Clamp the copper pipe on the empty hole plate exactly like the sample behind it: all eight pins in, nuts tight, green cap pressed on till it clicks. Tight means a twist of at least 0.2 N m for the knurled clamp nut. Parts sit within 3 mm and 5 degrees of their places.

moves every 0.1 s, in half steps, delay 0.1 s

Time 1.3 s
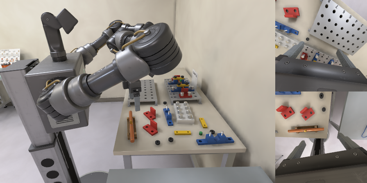C525 R491592411500600500525500403110e512519353 L519594526500600500475500597110e462520548

hold
B500500497
B500500491
B500500481
B500500471
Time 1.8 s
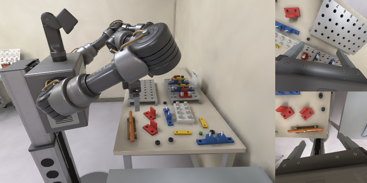C525 R491592409500600500523500403110e511519352 L521594525500600500477500597110e464520548

R499500496 L502500496 B500500461
B500500452
B500500444
L501498497 B500500438
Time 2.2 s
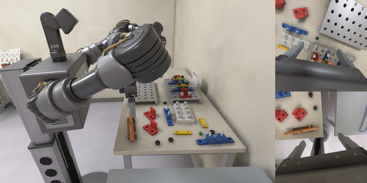C525 R488592400500600500514500401110e503519340 L530594512500600500487500599110e476520540

B500500431
B500500426
R499500498 B500500420
L498500497 B500500418
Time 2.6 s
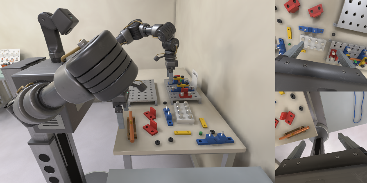C525 R480592380500600500491500400110e484519321 L546594480500600500509500600110e496520522

B500500416
R499500498 B500500415
B500500415
B500500416
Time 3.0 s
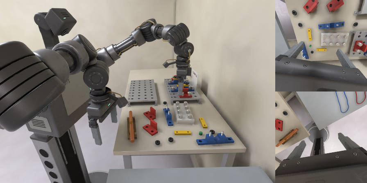C525 R466592360500600500467500405110e456519303 L553594441500600500533500594110e516520495

L500498500 B500500420
B500500423
B500500429
B500500435
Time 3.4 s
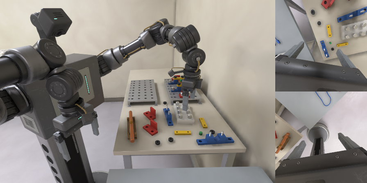C525 R449592346500600500447500415110e425519292 L553594405500600500553500584110e529520464

L499500503 B500500441
L499500503 B500500449
B500500457
R502498503 L502500503 B500500465
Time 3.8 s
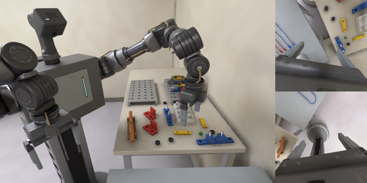C525 R435592338500600500433500425110e401519289 L547594379500600500567500575110e533520441

B500500476
L502500503 B500500485
L501500504
hold
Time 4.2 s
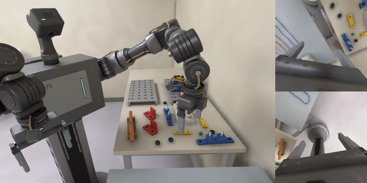C525 R429592336500600500429500430110e390519289 L543594370500600500571500570110e534520430

R501500502 L501500502
hold
hold
hold
R500498500
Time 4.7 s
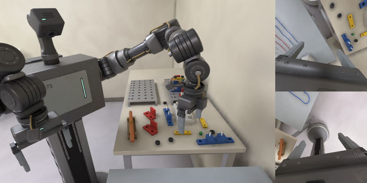C525 R429592337500600500429500430110e390519289 L544594370500600500571500570110e534520430

R500494500e500494500 Le503498501
R500486500e500488500 Le504494499
R500480500e500480500 L500502500e506492501
R498476501e500476500 Le507490500
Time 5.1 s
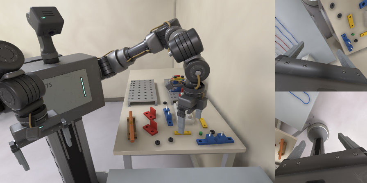C525 R429590337500600500429500430110e390518289 L544594370500600500571500570110e534519430

R498472501e500472500 Le510488501
R500468500e502468499 Le510486501
R500464500e500462500 Le510484501
R500460500e500460500 Le512484499
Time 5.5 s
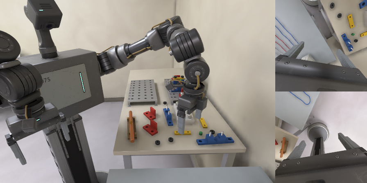C525 R429584337500600500429500430110e390512289 L544594370500600500571500570110e536517430

R500456500e500456500 Le512484499
R500454500e500456500 Le511482498
R500454500e500456500 Le509482499
R500454500e500456500 Le509482499
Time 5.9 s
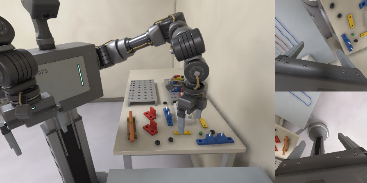C525 R429575337500600500429500430110e390503289 L544594370500600500571500570110e538513430

R500454500e500454500 Le509482499
R500456500e500454500 Le508482497
R498460501e502458499 Le508482497
R498464501e502462499 Le506484498
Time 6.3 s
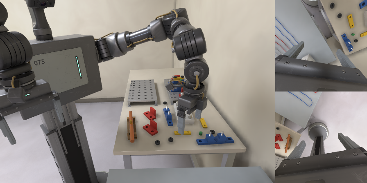C525 R429565336500600500429500430110e390494289 L544594370500600500571500570110e540510429

R500468500e502466499 L498498501e506486498
R500470500e500470500 Le503488498
R500474500e500476500 L500498500e503490498
R500480500e500482500 Le502492499
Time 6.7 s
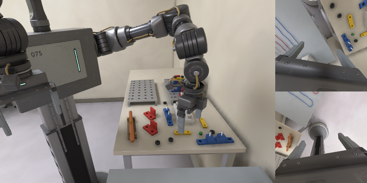C525 R429559337500600500429500430110e390487289 L543594371500600500571500570110e541507429

R500488500e500488500
R500494500
hold
hold
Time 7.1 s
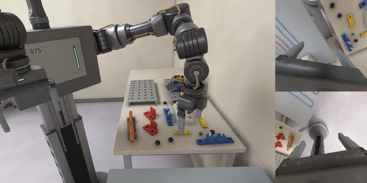C525 R429557336500600500429500430110e390484289 L544594370500600500571500570110e541505428

L499504517500502500460
L498512537500504500460
L498526569500510500460
L495536594500514500460
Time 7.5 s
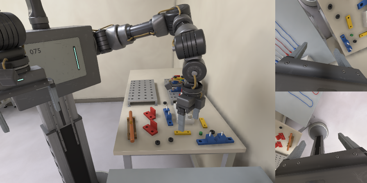C525 R429557336500600500429500430110e390484289 L543596375500600500573500569083e542506432

L494544614500520500468
L495546623500524500500e520522607
L493548624500530500500e513522611
L493548627501534502500
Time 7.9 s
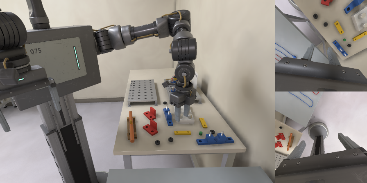C525 R429557337500600500429500430110e390484289 L543605399501600500582499557044e547511451

L492548625501538502500
L493550627500540500500
L493550627500538500500
L495548626500536500500
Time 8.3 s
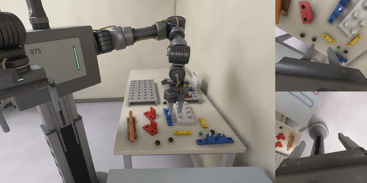C525 R429557336500600500429500430110e390484289 L541615424500600500595500533044e548517475

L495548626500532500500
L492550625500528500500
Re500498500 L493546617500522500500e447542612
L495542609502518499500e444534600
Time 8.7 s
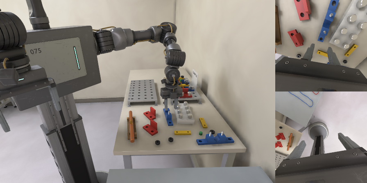C525 R429557337500600500429500430110e390484289 L540625450500600499599500512044e541525500

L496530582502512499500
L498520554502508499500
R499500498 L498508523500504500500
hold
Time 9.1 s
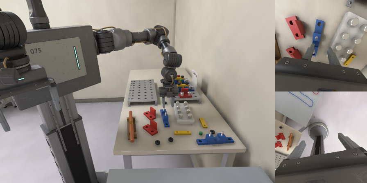C525 R429557337500600500429500430110e390484289 L539631465500600500600500503044e532530516

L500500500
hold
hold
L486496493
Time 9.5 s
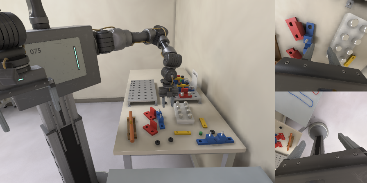C525 R429557337500600500429500430110e390484289 L539631465500600500600500503044e531530517

L470492484500498500500
L451490473500496500500
L439492466500494500500
L447500470
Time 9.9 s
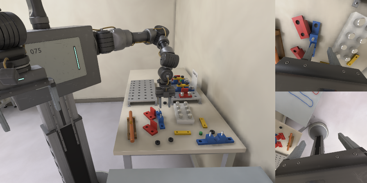C525 R429557337500600500429500430110e390484289 L532630462500600500600500505044e532530515

L463510481501496502500
L485512491
L495506496
hold
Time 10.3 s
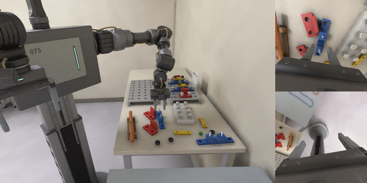C525 R429557336500600500429500430110e390484289 L526631458500600500600500507044e535531510

hold
hold
L500510500
L501526502
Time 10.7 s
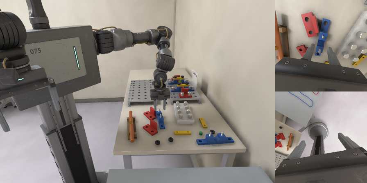C525 R429557337500600500429500430110e390484289 L526631458500600500600500507044e536531510

L501544502
L498554501499502498500
L498560501e505530482
L498560501
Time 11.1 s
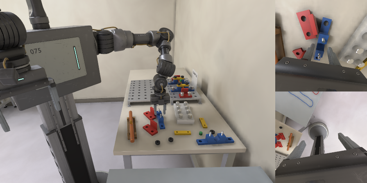C525 R429557337500600500429500430110e390484289 L526641458500600500600500507044e537534507

L500548500
L500534500
L500516500500500500500
hold
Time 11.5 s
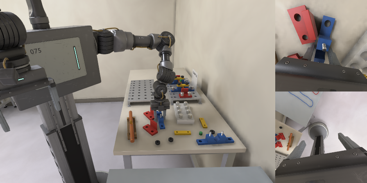C525 R429557337500600500429500430110e390484289 L526650458500600500600500507044e538539504

hold
L498500501500500500460
L500500500500500500460
L500500500500500500460
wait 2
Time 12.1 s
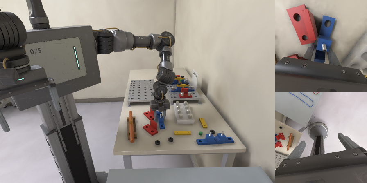C525 R429557337500600500429500430110e390484289 L526650458500600500600500507044e538539503

hold
L500500500500500500469
hold
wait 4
L499482503500496500500
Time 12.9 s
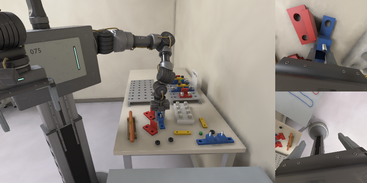C525 R429557337500600500429500430110e390484289 L526650458500600500600500507030e538539503

L503460508500492500500
L511432524500488500500
L518414546500482500500
L527414578500476500500
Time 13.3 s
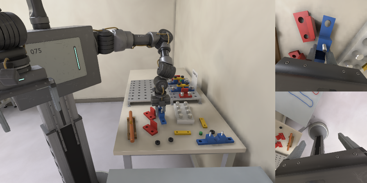C525 R430557336500600500429500430110e390484289 L528641461500600500599500513030e536536509

L534430602500470500500
L535452621500464500500
L532468628500460500500e398490589
L523480633502456499500e397494580
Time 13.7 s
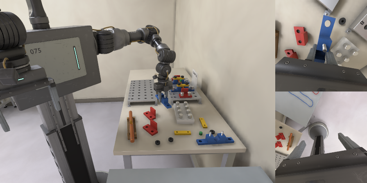C525 R429557337500600500429500430110e390484289 L534628483500600499594500535030e519530530

L514490634502452499500e405500563
L504498636502446499500
L493504634502444499500
L481510635502444499500
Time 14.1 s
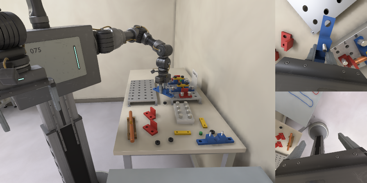C525 R429557337500600500429500430110e390484289 L537627507500600500579500561030e499529544

L473512630500444500500e422498530
L461514629500446500500e422506527
L450514624502448499500e422504523
L439514622502452499500e425506521
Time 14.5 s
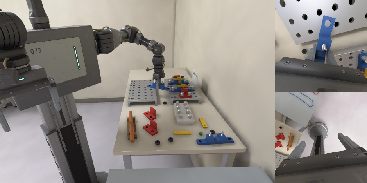C525 R429557337500600500429500430110e390484289 L531630537500600500545501589030e483529551

L433514616502458499500
L424516610500464500500
L418516605502468499500
L418516593502474499500
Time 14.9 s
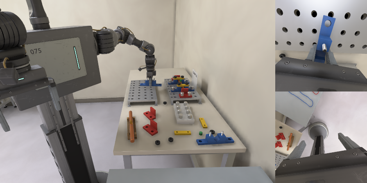C525 R429556337500600500429500430110e390484289 L516634561500600499517501599030e468530554

L420516582500478500500
L439516560501484502500
L459514539501490502500
L484506515
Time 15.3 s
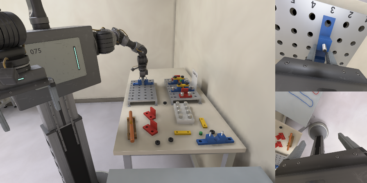C525 R429556337500600500429500430110e390484289 L502638576500600500503500600030e457531555

L493500504500498500500
hold
hold
hold
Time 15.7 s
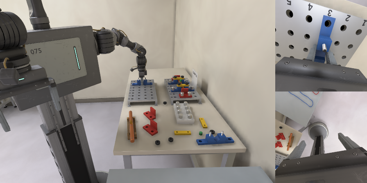C525 R429557337500600500429500430110e390484289 L501639578500600500501500600030e456532555

hold
hold
L502496499
hold
L501496497
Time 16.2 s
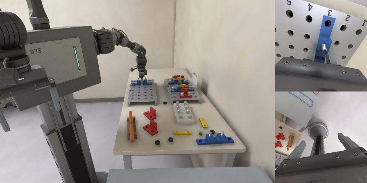C525 R429557337500600500429500430110e390484289 L501639578500600500501500600030e456532555

hold
hold
hold
L500502500
L499508498
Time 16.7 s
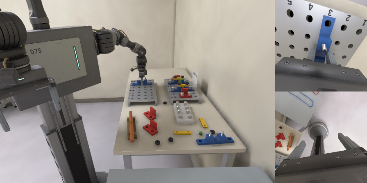C525 R429557337500600500429500430110e390484290 L501639577500600500501500600030e457532555

L499506498
hold
hold
hold
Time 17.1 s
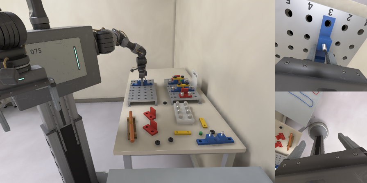C525 R429557337500600500429500430110e390484289 L501640577500600500501500600030e457533555

hold
L499500498502500499514
L500500500502500499508
L499498498500500500500
L500500500
L500500500
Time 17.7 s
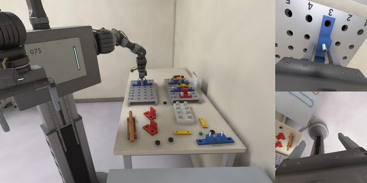C525 R429557337500600500429500430110e390484289 L501640577500600500501500600043e456533555

hold
L500496500
L498482501
L499464498
